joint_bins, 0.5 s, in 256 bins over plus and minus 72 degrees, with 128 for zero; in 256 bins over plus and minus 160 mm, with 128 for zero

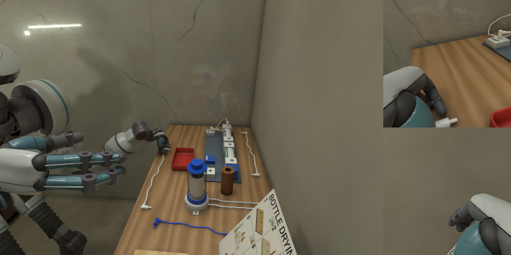R joints 75 34 -4 129 56 -77 96, 686 -140 511, 32 93 -21, 95 -32 1, 119, tips 21 -14 152, 30 130 154, 6 130 155. L joints 17 13 39 133 -12 -99 76, 412 634 0, 40 12 -91, 28 -96 0, 13, tips 24 -35 133, 26 -82 135, 9 -54 93. Torso joints 414. Base. Camera 984 -397 724, -33 84 -44, 93 37 -1

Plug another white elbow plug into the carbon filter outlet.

128 128 128 128 128 128 128 255 128 128 128 128 128 128 128 128 128 128 128 128 128 128 128 128 14 128 125 128 128 132 128 128 128 128 128 128 128 128
